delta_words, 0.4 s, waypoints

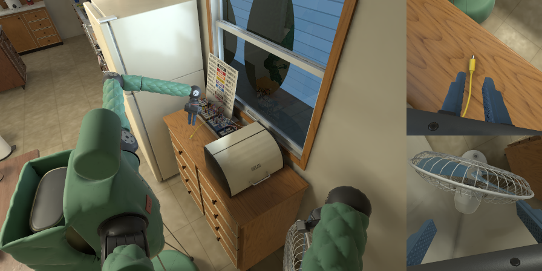R 272 713 281, 0 100 0, -29 0 96, 110. L -176 1044 1247, -19 87 -44, -83 10 55, 24. Base. Camera 1142, -6 68 73, 100 9 0

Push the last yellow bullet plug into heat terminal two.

R right 0 L left 8 down 82 near 30 tipnear 11 ccw 5 tipleft 14 B500500500
